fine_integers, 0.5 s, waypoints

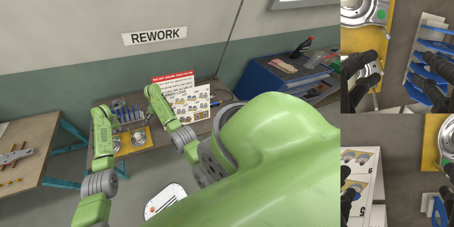R 542 -240 166, -1 1 -100, 29 96 1, 126, tips 18 -71 147, 18 71 147, -18 71 147, -18 -71 147. L 644 9 165, 32 -10 -94, 94 -11 33, 60, tips 18 41 147, 18 -35 147, -18 -32 147, -18 29 147. Base. Camera 95 -44 855, 49 -35 -80, -57 -82 0
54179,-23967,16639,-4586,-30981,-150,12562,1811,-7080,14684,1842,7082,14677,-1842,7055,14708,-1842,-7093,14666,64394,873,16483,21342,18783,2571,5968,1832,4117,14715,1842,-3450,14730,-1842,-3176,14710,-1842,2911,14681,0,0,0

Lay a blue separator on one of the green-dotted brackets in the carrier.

54199,-23937,16618,-4596,-31078,-31,12502,1899,-7064,14692,1842,7046,14691,-1842,7100,14720,-1842,-7088,14672,66786,-4546,16441,26002,9325,6007,2004,1833,1705,14696,1842,-1664,14718,-1842,-1620,14697,-1842,1590,14587,-34,21,3
